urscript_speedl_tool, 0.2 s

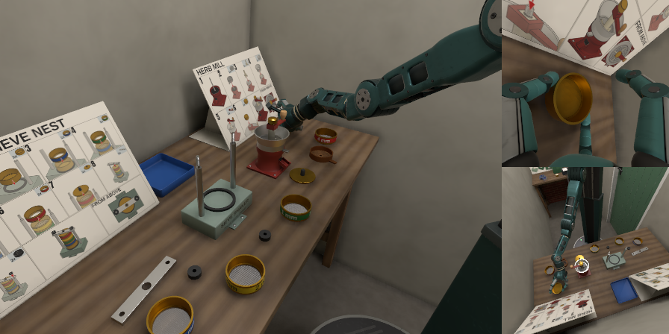R 135 531 1129, -21 53 82, 77 -42 47, 96, tips 0 -55 152, 53 31 153, -45 26 152. Base. Camera 577, 2 55 83, 100 -3 0

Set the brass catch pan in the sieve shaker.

speedl(in_tool([0.021, 0.014, -0.019, 0.00, 0.00, 0.00]), a=5)
rq_move(116)
set_thumb([0.000, 0.000, 0.000])
set_index([0.000, 0.000, 0.000])
set_middle([0.000, 0.000, 0.000])
set_base([0.000, 0.000, 0.00])
